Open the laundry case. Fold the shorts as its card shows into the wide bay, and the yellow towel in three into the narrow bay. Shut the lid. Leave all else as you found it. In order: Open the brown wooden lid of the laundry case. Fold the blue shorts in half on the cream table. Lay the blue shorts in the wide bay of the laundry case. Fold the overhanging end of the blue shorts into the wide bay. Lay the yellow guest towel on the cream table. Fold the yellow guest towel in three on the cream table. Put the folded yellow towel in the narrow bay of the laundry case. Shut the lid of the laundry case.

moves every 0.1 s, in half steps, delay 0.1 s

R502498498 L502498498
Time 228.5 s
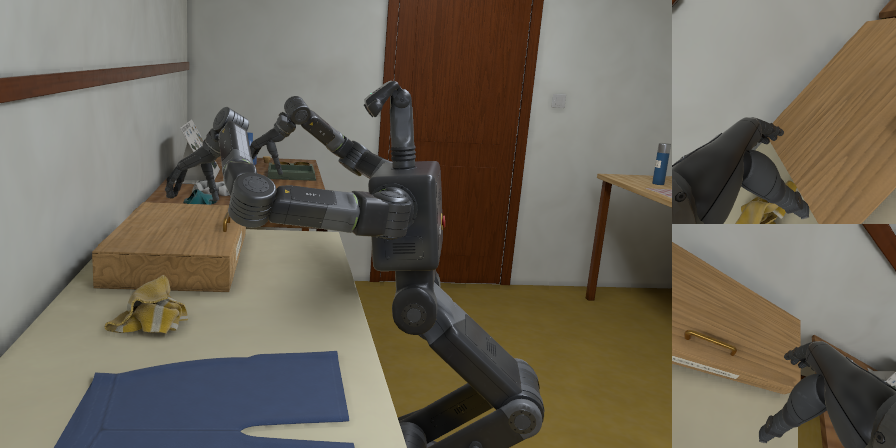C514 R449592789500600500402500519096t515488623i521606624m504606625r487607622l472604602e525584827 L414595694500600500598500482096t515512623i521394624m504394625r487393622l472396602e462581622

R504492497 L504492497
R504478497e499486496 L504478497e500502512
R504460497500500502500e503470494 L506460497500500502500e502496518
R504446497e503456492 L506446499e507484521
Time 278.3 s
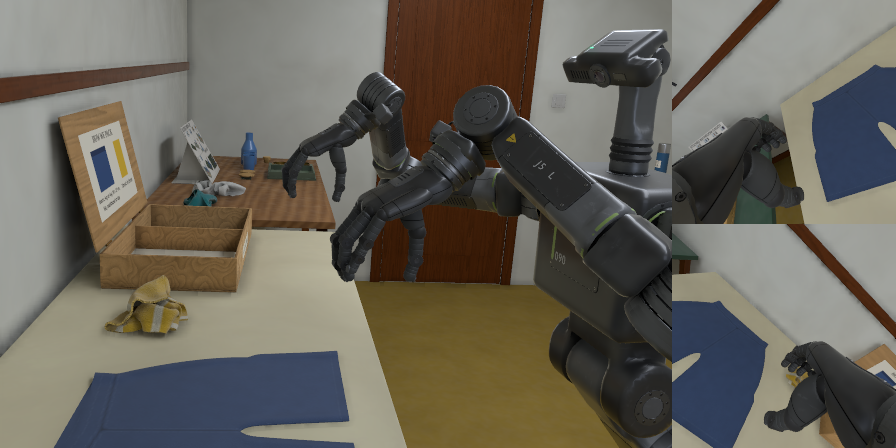C514 R491564564491600498404491475070t515504624i521589625m504589626r487590622l472592608e536567629 L521564450492600498596508525070t515496624i521411626m504411625r487410621l472409608e596555406

B546471575
B547471576
B548471576
B547472575
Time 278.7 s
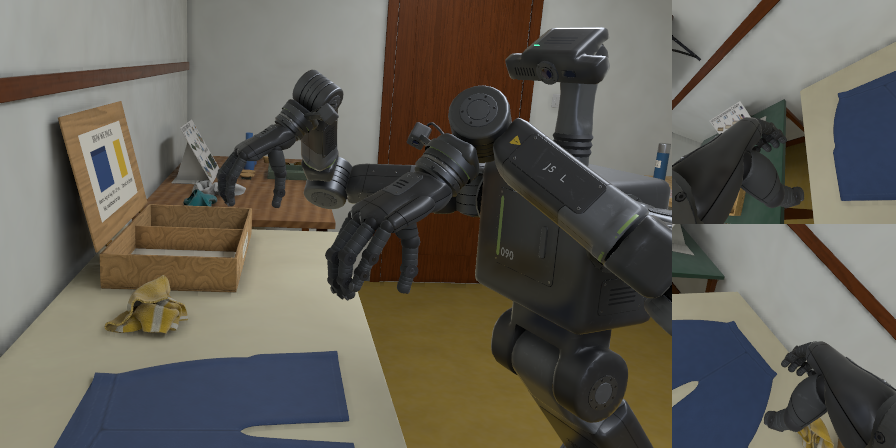C514 R465564539492600496412491454070t515504624i521589625m504589626r487590622l472592608e493567613 L519564435493600496588508546070t515496624i521411626m504411625r487410621l472409608e603555410

B543473571
B540475566
B535478557
B529481548
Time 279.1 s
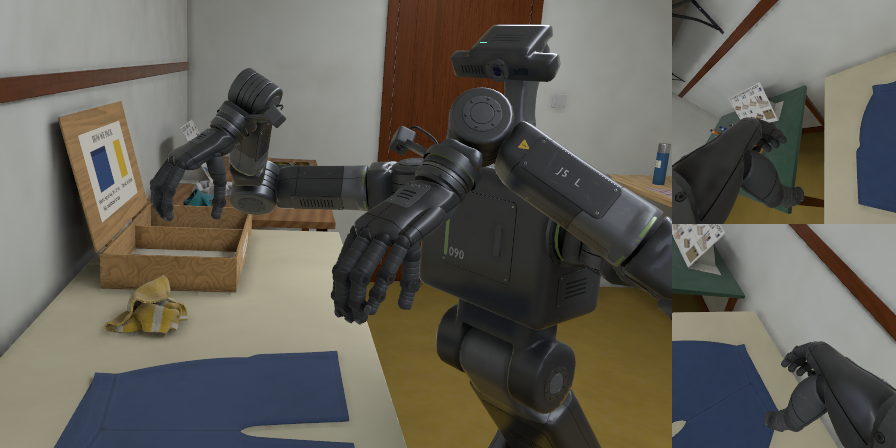C514 R447564513493600495423491437070t515504624i521589625m504589626r487590622l472592608e460567591 L520564422494600495577508563070t515496624i521411626m504411625r487410621l473409608e608555413

B522485538
B514490525
B507495512
hold
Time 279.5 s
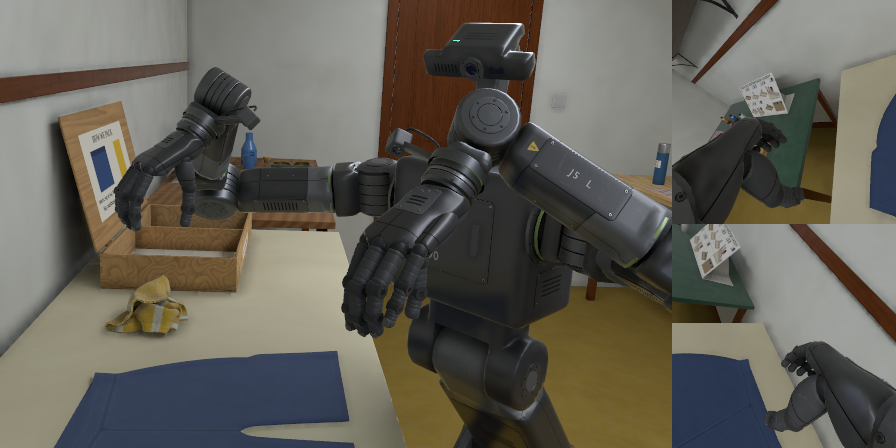C514 R441564501494600494428491431070t515504624i521589625m504589626r487590622l472592608e448567581 L522564417494600494572508569070t515496624i521411626m504411625r487410621l472409608e610555415

hold
hold
hold
hold
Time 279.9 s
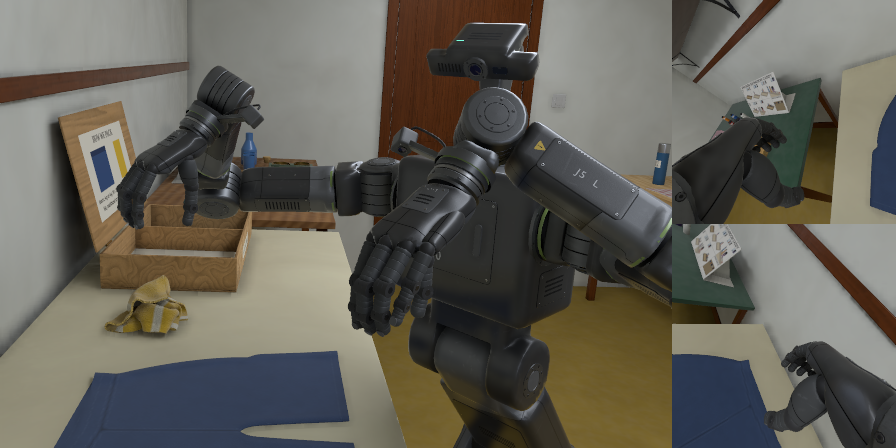C514 R442564501493600494428491431070t515504624i521589625m504589626r487590622l472592608e448567581 L523564417494600494572508569070t515496624i521411626m504411625r487410621l472409608e610555415

hold
hold
hold
hold
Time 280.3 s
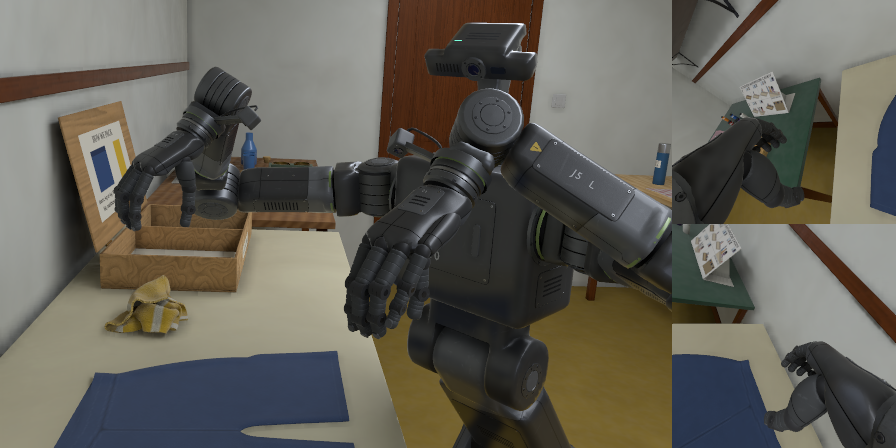C514 R442564501493600494428491431070t515504624i521589625m504589626r487590622l472592608e448567581 L522564417494600494572508569070t515496624i521411626m504411625r487410621l473409608e610555415

hold
R495518491500498500500t500504500i500495500m500496500r500496500l500496501 L501518506500516500500t500495500i500502500m500504500r500504500l500506501
R485538480502494500500t500505500i500494500m500495500r500495500l500495501 L500538512500530498500t500494500i500503500m500505500r500505500l500507501
R482548474502494500500t500505500i500494500m500495500l500495500 L500548516500538498500m500505500r500505500
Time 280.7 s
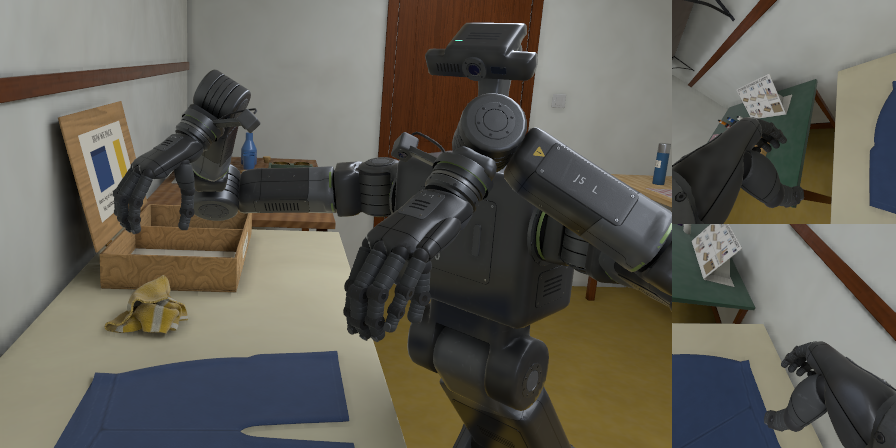C514 R440568499494600495429492430063t515507624i521585625m504586626r487586622l472588609e448569581 L522568418494600495579508561064t515492624i521413626m504414625r487413621l473414609e612557415

R482544474500494500500t500501500i500499500m500499500r500496500l500497500 L500546516500538500500t500496500i500503500m500504500r500504500l500501500
R484544474500494498500t500509500i500495500m500497499 L500546516500538500500t500498500i500503500
R484546474500492498500t500502500i500499500m500498500 L500546516500540498500i500503500
R484546474500492500500t500506500i500496500m500498500 L500546516500540498500t500498500i500499500
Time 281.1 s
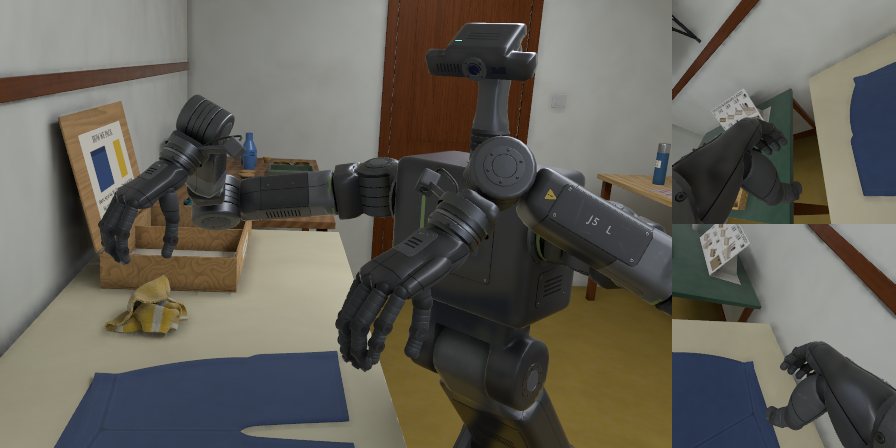C514 R436578493495600495433493426053t515513625i521580625m504583625r487583622l472585609e449574580 L522578421494600496593507537057t515489624i521416626m504417626r487417621l473415609e618563416

R483546476502494500500t500498500i500502500 L500546514500538498500t500492500i500502500m500502500
R483546476502494500500 L500546516500538500500t500499500i500500499m500501500
R482546474500494500500 L500548516500538500500t500502500i500502500m500500499
R484546474500494500500 L500546516500538498500m500499500
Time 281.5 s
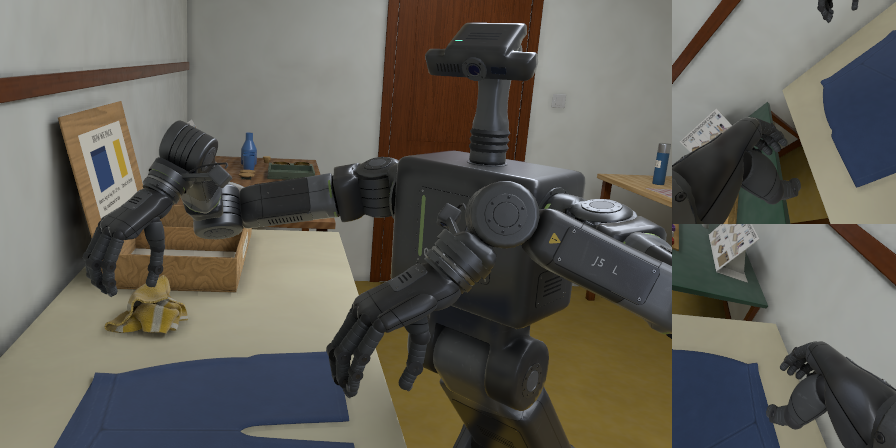C514 R432588488496600496436494423055t515512625i521582625m504582625r487583622l472585609e450579578 L522588424494600497599506510053t515486624i521417625m504419625r487417621l473415609e621568417

R485544476500494500500 L500548516500538498500
R483546476500494500500 L498548516500538498500
R482546474500494500500 L498548514500538498500e500516502
R482546474502494498500 L498546516500540498500
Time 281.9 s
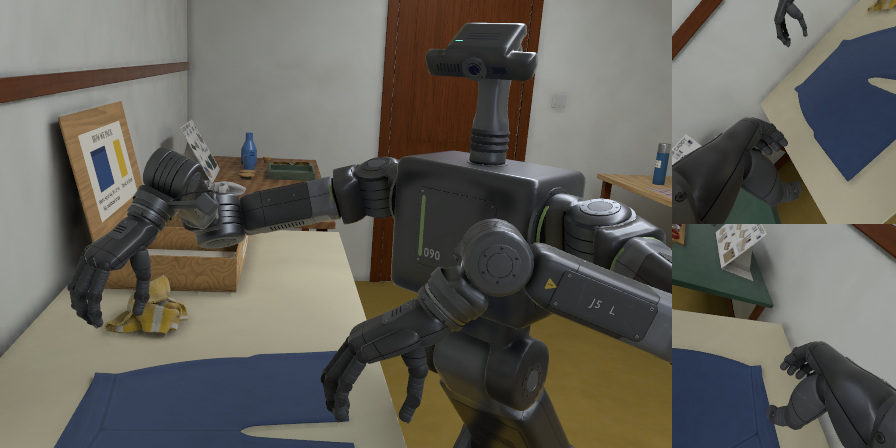C514 R429598482496600497440495420055t515512625i521582625m504582625r487583622l472585609e451583575 L521599427495600499598504483056t515488624i521418626m504418626r487417621l473415609e621572417

R482544474502492498500 L500546516498540498500
R483546476500492500500 L500546516500538500500
R485548476500494500500 L498546516500538500500
R483546476500494500500 L498546516500538498500
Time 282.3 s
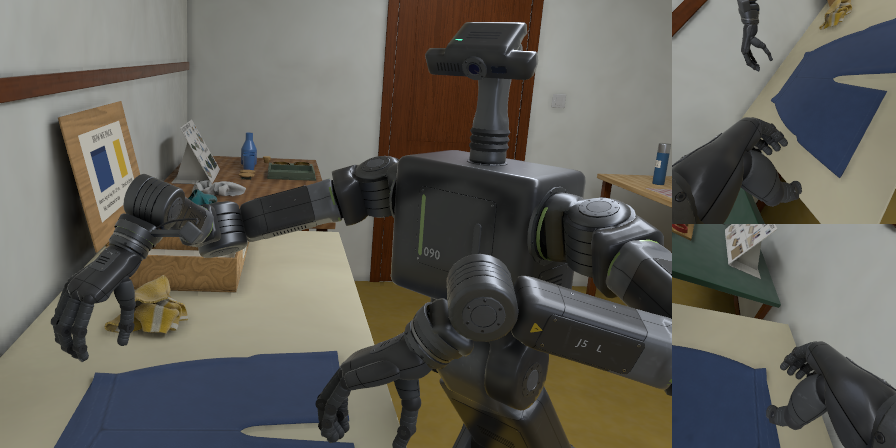C514 R425608477498600498444497417055t515512625i521582625m504582625r487583622l472585609e452586571 L521609430496600500590504456056t515488624i521418626m504418626r487417621l473415609e619577418

R482544474500494500500 L500548516498540498500
R482546474500494500500 L500548516500540498500
R484546474500494500500 L498546516500538498500
R483546476502494500500 L500546516500538498500
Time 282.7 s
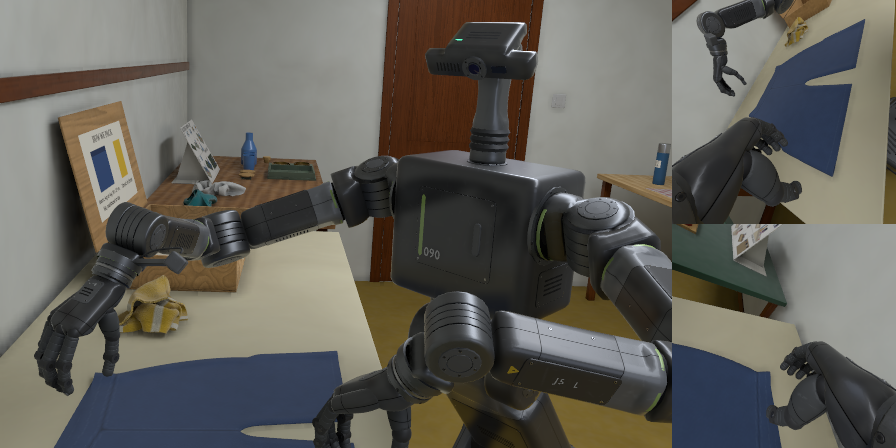C514 R421618471499600498448498415055t515512625i521582625m504582625r487583622l472585609e454589566 L520619433497600500574502433056t515488624i521418626m504418626r487417621l473415609e613582418

R483544476502494500500 L500546516498538498500
R482544474500494500500 L500546516498538498500
R482544474500494500500 L498546516500538498500e464516503
R485546476500494500500e508504467 L498546516500538498500
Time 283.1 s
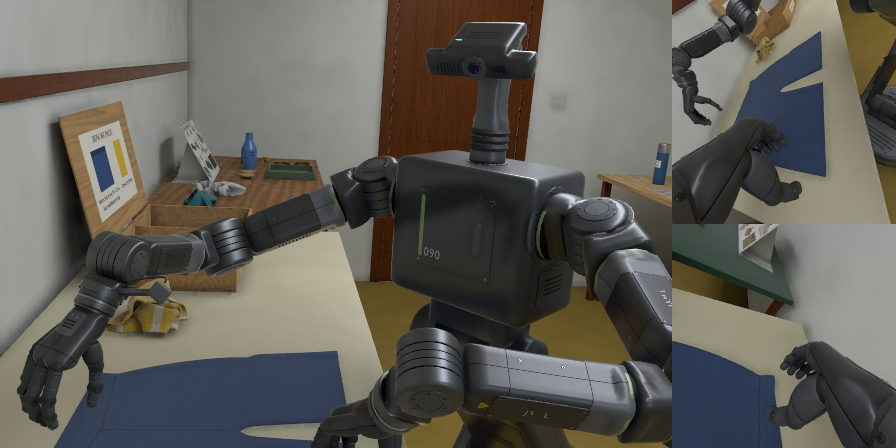C514 R417628465499600499452499413055t515512625i521582625m504582625r487583622l472585609e456592560 L520629436499600500553501415056t515488624i521418626m504418626r487417621l473415609e607586419

R485546476500494500500 L498546516500538498500
R483542476500494500500 L498544514500538498500
R485542476500494500500 L500544514500536498500
R490526485500496500500 L501526510498524500500
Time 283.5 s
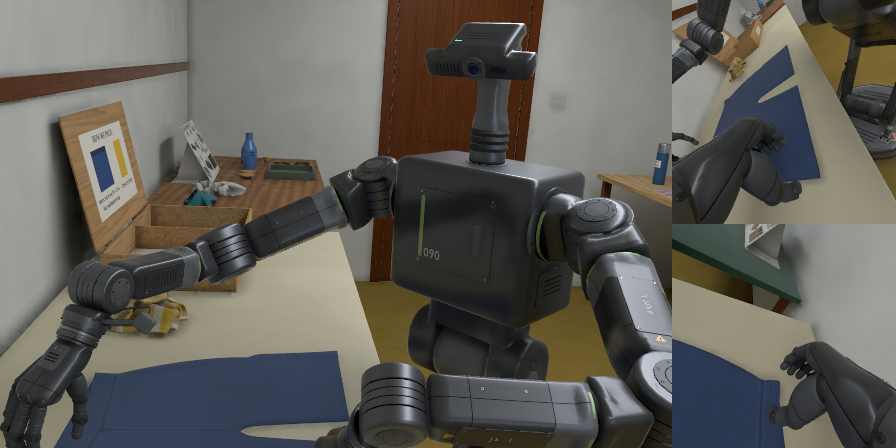C514 R414638460500600500456500410055t515512625i521582625m504582625r487583622l472585609e459592552 L519639439500600501528500404056t515488624i521418626m504418626r487417621l473415609e599590421

hold
L503498504
hold
hold
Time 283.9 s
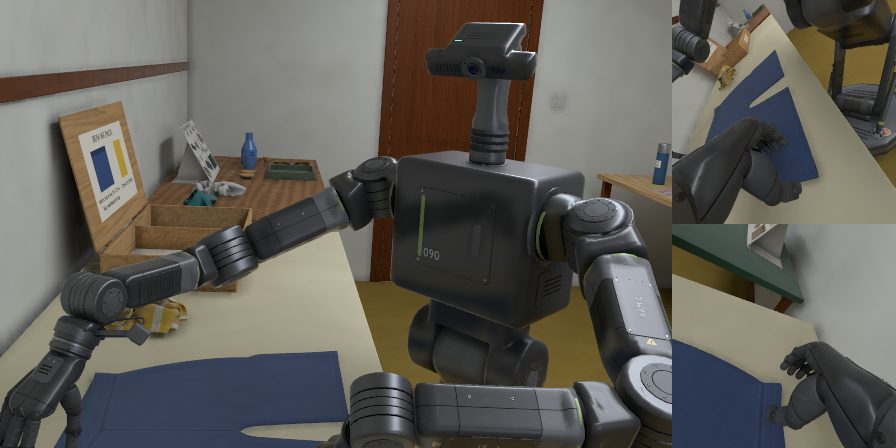C514 R413639459500600500456500410055t515512625i521582625m504582625r487583622l472585609e459592551 L520640439500600500524500403056t515488624i521418626m504418626r487417621l473415609e598590421

R500510500500494500500 L500510500
R500522498500490500500 L500520500
R500530498500488500500 L500526502
R500528500500488500500 L500526502
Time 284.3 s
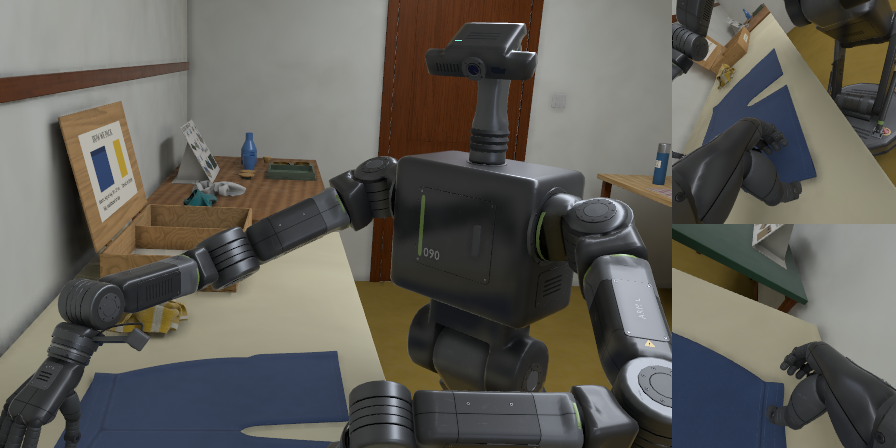C514 R413643459500600500461500408055t515512625i521582625m504582625r487583622l472585609e460593549 L519644439500600500524500403056t515488624i521418626m504418626r487417621l473415609e598592422

R500526500500488500500 L500526502
R500526500500488500500 L502526502
R500528500500488500500 L500524502500498500500
R500526500498488502500 L500522500
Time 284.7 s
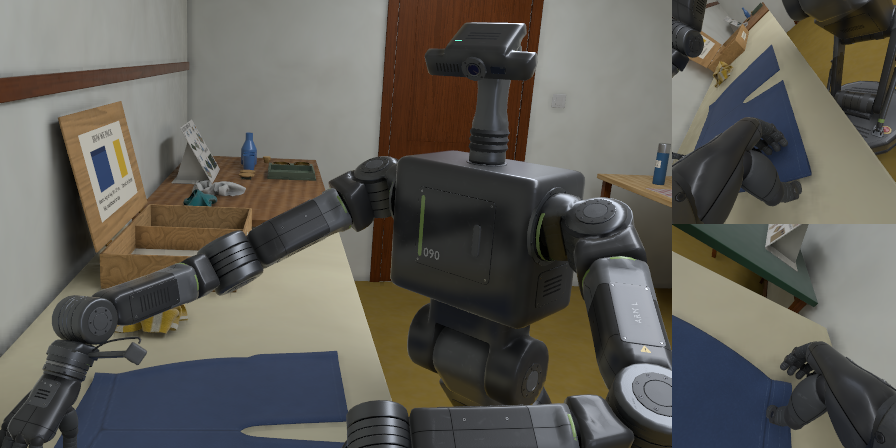C514 R413649459500600500470501405055t515512625i521582625m504582625r487583622l472585609e462594545 L519650439500600500525500403056t515488624i521418626m504418626r487417621l473415609e598594423

R500516500 L500514502
R500504502500498500500 L502504502
hold
hold
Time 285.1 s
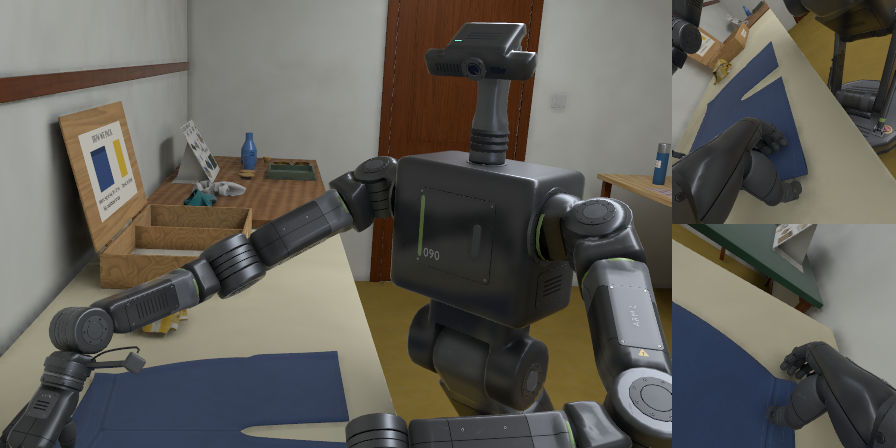C514 R413652458500600500473500404055t515512625i521582625m504582625r487583622l472585609e463594544 L519652439500600500525500403056t515488624i521418626m504418626r487417621l473415609e597595423

hold
R502498502 L500498502
R502500502 L500500502
R502502502 L500502502
R500504502 L502504502
R502502502
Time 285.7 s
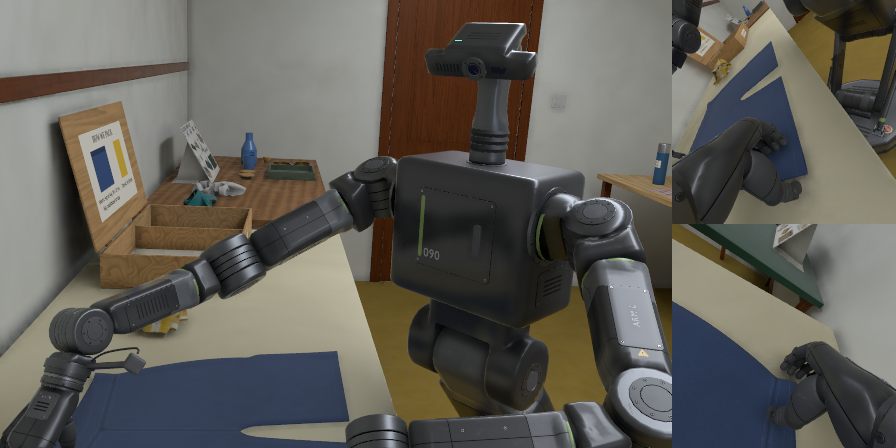C514 R413653458500600500473500404055t515512625i521582625m504582625r487583622l472585609e463594544 L519653439500600500525500403056t515488624i521418626m504418626r487417621l473415609e597596423

R502502502 L500502502
R501502504 L500502502
R500502502 L502504502
R500504502
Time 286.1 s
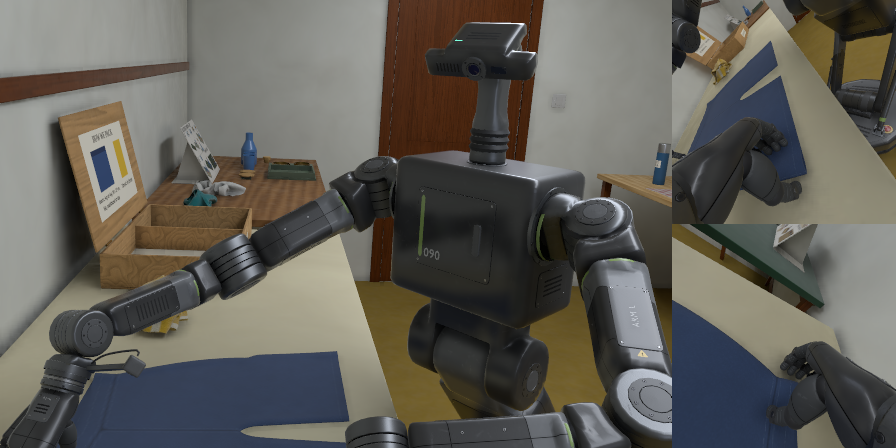C514 R413653458500600500473500404055t515512624i521582625m504582625r487583622l472585609e464594543 L519653439500600500525500403055t515488624i521418626m504418625r487417621l473415609e597596423

Li501500499
hold
hold
hold
hold
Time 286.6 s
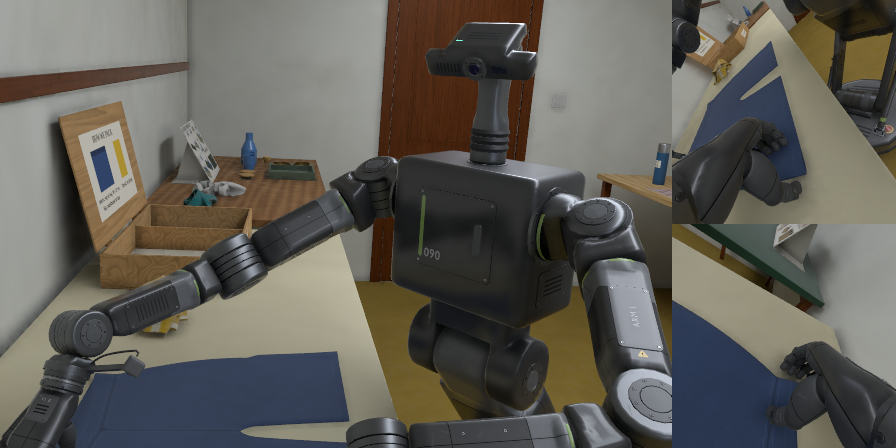C514 R413653458500600500473500404056t515511624i521582625m504582625r487583622l472585609e464594542 L519653439499600500525500403055t515488624i521418625m504418625r487417621l473415609e597596423

Rt500505500i500495500m500495500r500495500l500495500 Lt500495500i500505500m500505500r500505500l500504500
hold
Ri500495500m500495500r500495500l500496500 Lt500495500i500505501m500505500r500505500l500504500
Rt500505500i500495500m500495500r500495500l500496500 Lt500496500i500504500m500505500r500505500l500504500
Ri500495500m500495500r500495500l500496500 L502502500500500498500t500496500i500505500m500505500r500505500l500504500
